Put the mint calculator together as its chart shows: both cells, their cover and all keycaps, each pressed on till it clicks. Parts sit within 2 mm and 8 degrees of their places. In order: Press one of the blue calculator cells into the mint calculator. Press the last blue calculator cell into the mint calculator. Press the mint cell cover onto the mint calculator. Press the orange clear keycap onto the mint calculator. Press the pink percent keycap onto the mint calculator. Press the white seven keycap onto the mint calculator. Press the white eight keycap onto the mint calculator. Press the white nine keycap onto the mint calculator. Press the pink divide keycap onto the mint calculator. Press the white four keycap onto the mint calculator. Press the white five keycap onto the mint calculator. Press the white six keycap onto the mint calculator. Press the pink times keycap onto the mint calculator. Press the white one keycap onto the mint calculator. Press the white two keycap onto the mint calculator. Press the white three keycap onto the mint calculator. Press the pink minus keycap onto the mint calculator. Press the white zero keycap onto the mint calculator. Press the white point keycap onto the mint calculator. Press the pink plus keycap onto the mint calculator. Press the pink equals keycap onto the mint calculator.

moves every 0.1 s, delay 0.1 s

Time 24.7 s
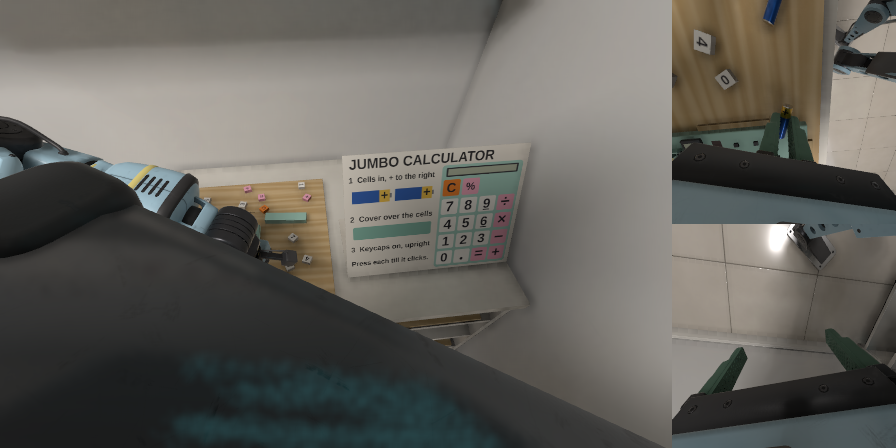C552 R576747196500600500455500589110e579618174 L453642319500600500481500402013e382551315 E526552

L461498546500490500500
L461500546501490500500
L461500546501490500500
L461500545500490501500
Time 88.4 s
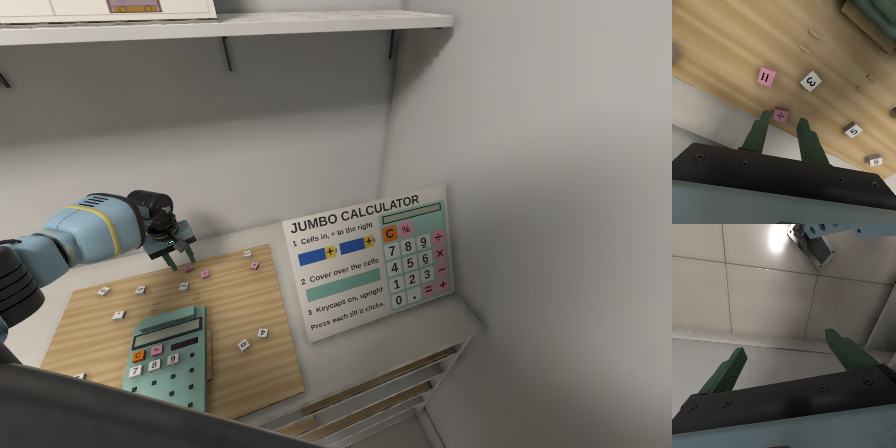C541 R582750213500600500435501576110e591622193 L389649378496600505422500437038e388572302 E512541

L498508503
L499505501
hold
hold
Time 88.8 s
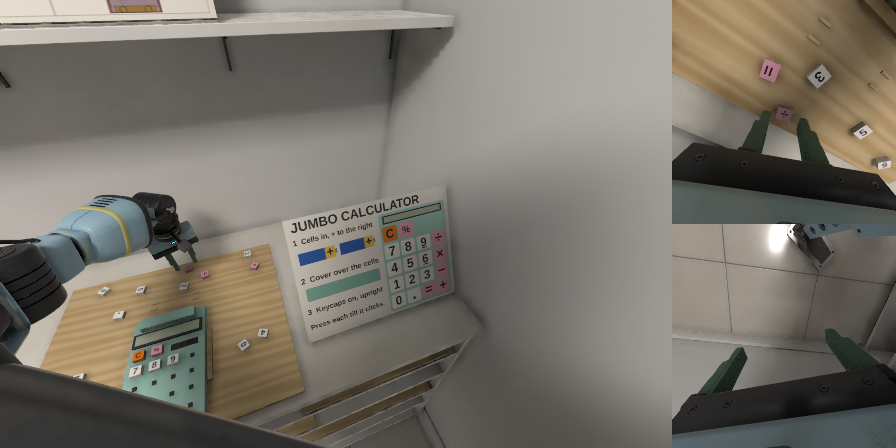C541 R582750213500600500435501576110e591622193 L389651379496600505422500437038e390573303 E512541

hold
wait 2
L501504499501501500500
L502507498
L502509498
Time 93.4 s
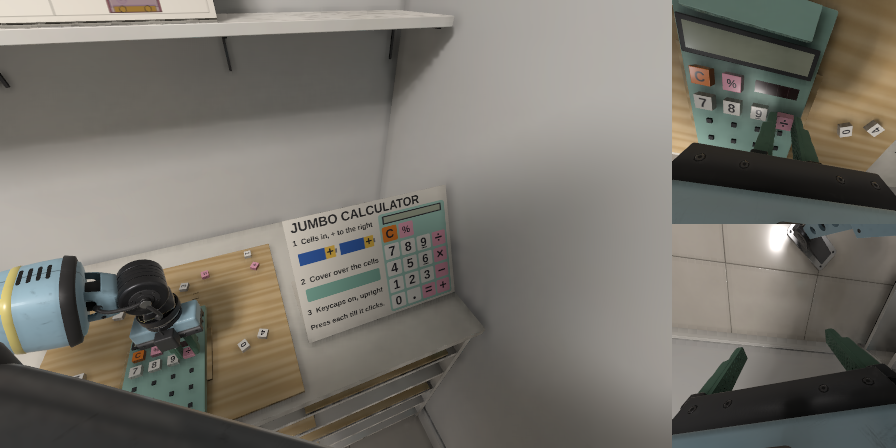C541 R582750213500600500435501576110e591622193 L418648315502600493594500534021e363564273 E512541

L500505500
L500506500
L500507500
L500508500
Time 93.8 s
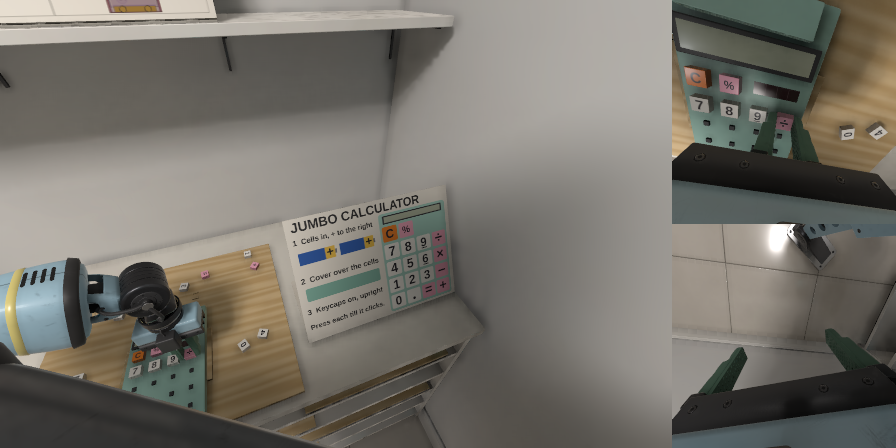C541 R582750213500600500435501576110e591622193 L418650315502600493594500534021e363565273 E512541

L500509500
L500511500
L500507499
L500502499
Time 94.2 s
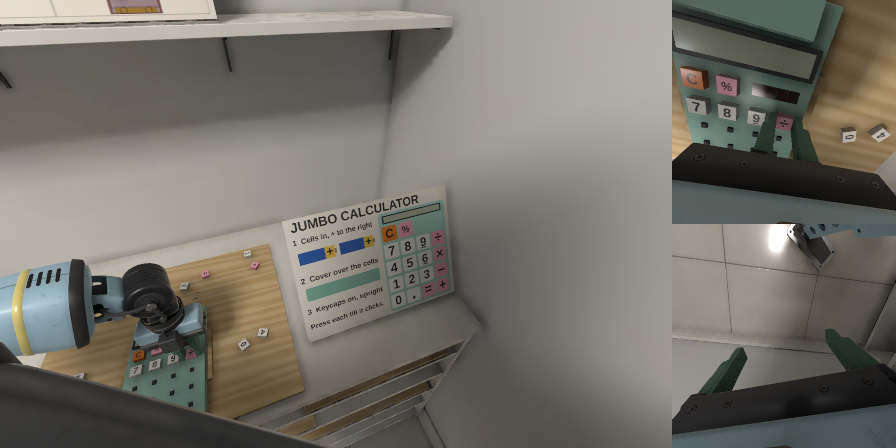C541 R582751213500600500435500576110e591622193 L418651316502600493594500534021e363566274 E512541

hold
L500501499
hold
hold
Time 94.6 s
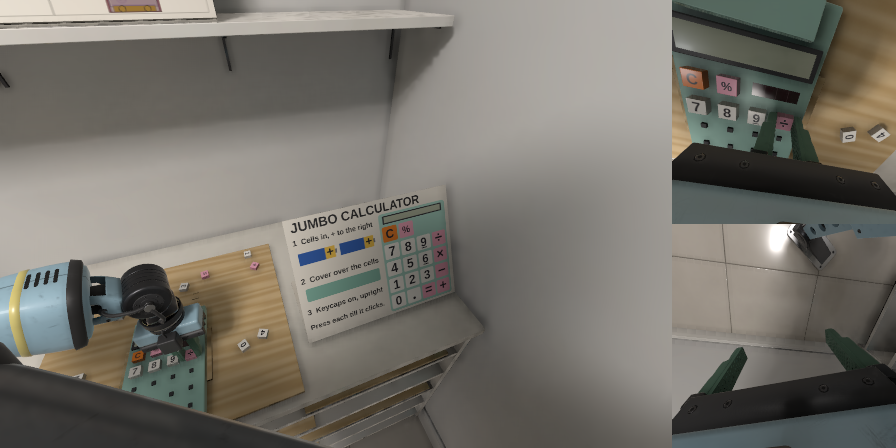C541 R582750213500600500435501576110e591622193 L418651315502600493594500534021e363565273 E512541

L500501499500500500510
L500501499500500500505
hold
L499501500
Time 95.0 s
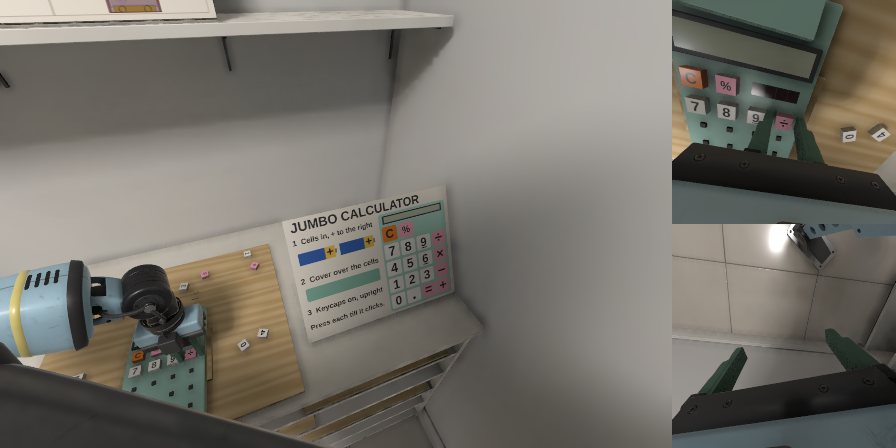C541 R582750213500600500435501576110e591622193 L418651315502600493594500534026e363565273 E512541

L500498501
L500493501
L504490502500496500500
L511490504500489500500e503499507
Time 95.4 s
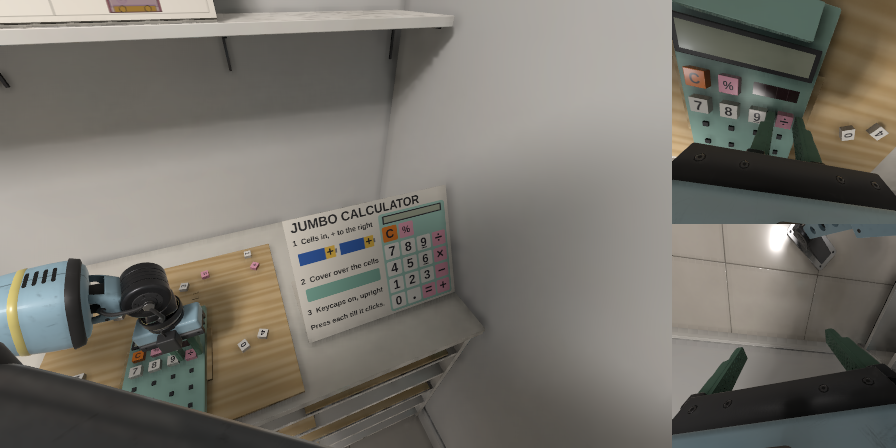C541 R582750213500600500435501576110e591622193 L418650315502600493594500535026e363565273 E512541

L522493508501480501510
L532497512502471501500
L539499514502465501500
L541500516501462502500
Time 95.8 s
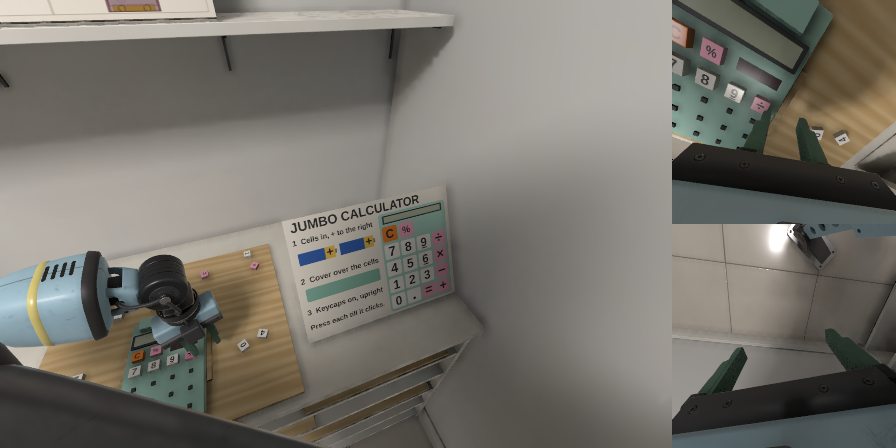C541 R582750212500600500435501576110e591621192 L429647319503600496577500564036e366568278 E512541

L541500516501462502500
L541500515501463502500
L536502513501467502500
L529504511500472501500e525515517
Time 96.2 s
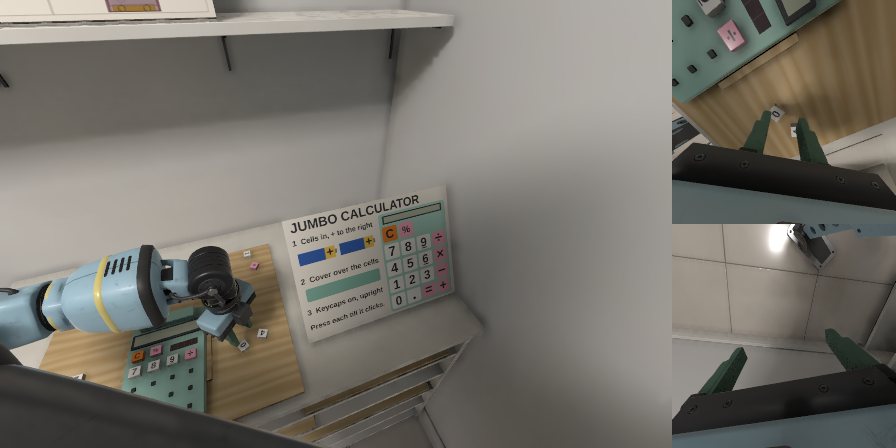C541 R582750212500600500435501576110e591621192 L447647326501600499532500595036e378579288 E512541

L519505507500480500500
L511507504500489500500
L505507501500496500500
L501505500
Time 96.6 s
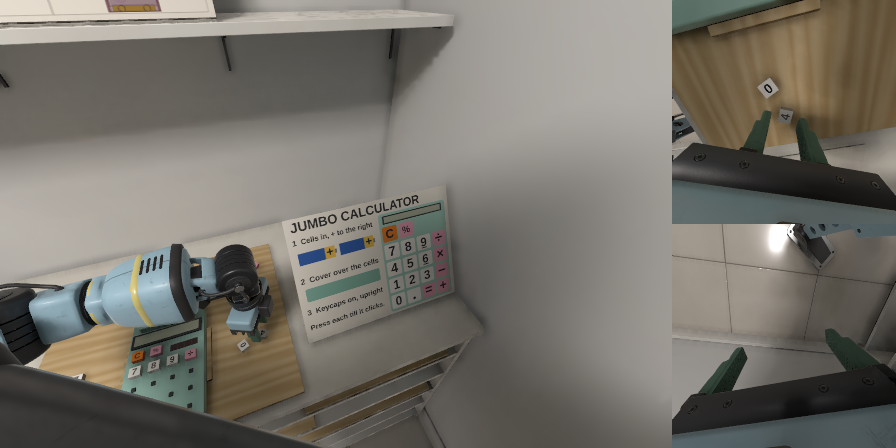C541 R582750212500600500435501576110e591621192 L454650328500600500507500600036e386584293 E512541

L500503500
hold
L500500500
hold
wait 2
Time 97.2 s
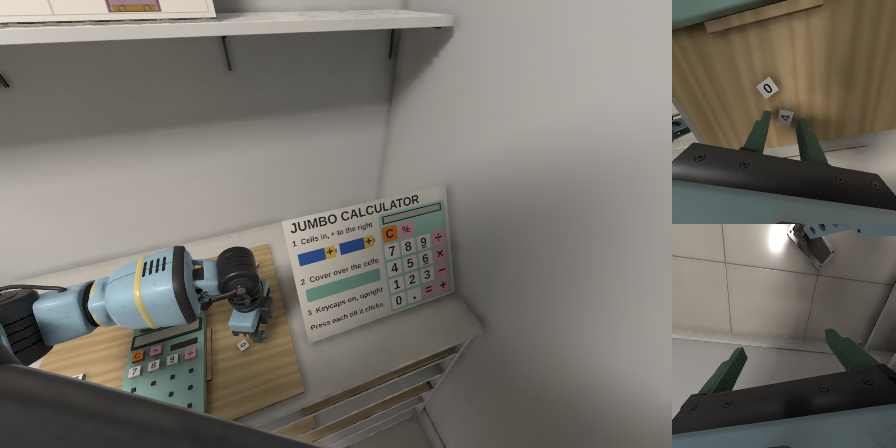C541 R582750213500600500435501576110e591621192 L454651328500600500507500600036e386585293 E512541

L500504501500499500500
L500508501
L501509501
L500509500
L500507500
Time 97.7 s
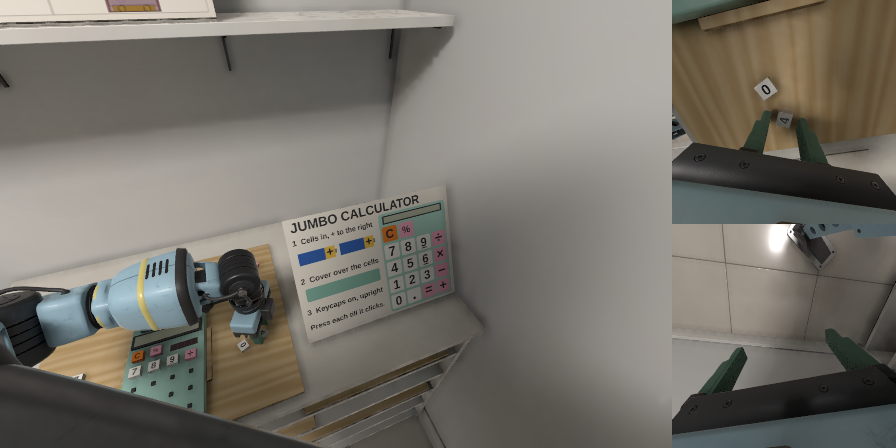C541 R582750212500600500435501576110e591621192 L454653329500600500506500600036e387586293 E512541

L500504500500500500464
hold
L500501500
hold
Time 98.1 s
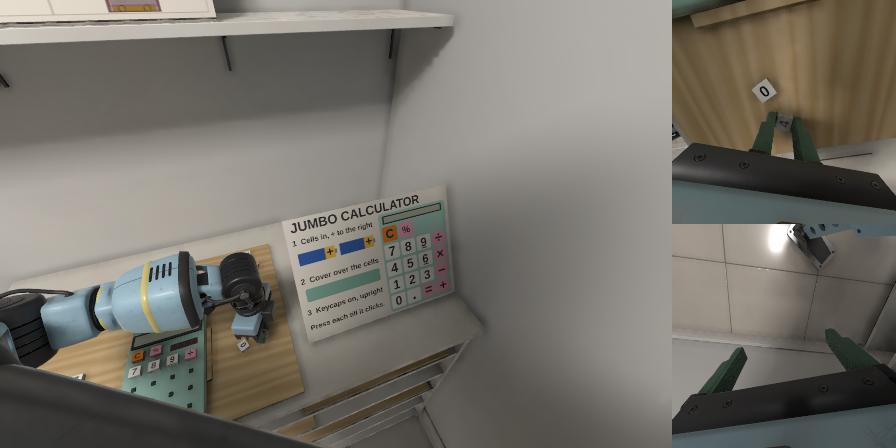C541 R582750212500600500435501576110e591621192 L454655329500600500507500600020e387586293 E512541

L500500500
L500495500
L499489499500501500500
L494483497500507500500
L488481493500516500500
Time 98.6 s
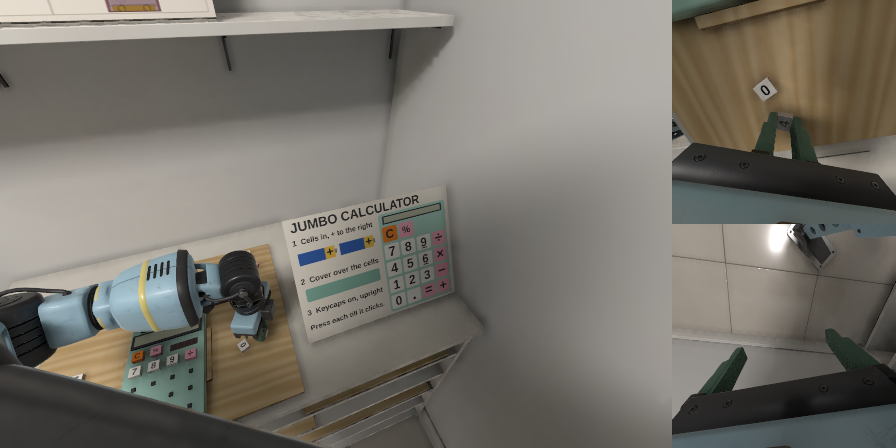C541 R582750212500600500435501576110e591621192 L454653329500600500507500600019e387586293 E512541

L480485490500526500500
L474491487500534500500
L471496484501539500500
L470499483501540500500
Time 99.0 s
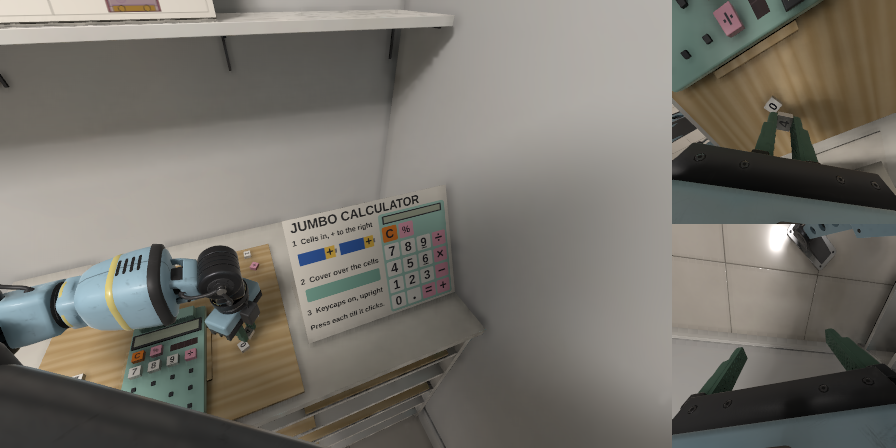C541 R582750212500600500435501576110e591621192 L445646324500600500548500588019e376577287 E512541

L470500484500540500500
L470500484500541500500
L470501484500541500500
L470500484500541500500
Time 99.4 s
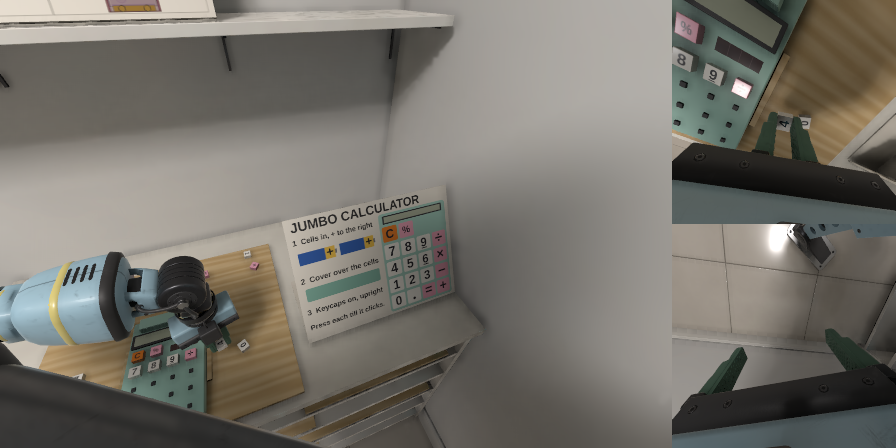C541 R582750212500600500435501576110e591621192 L432646317500600500589500545019e367568278 E512541

L470500484500541500500
L470500484501541500500
L470500484501540500500
L470500485501540500500
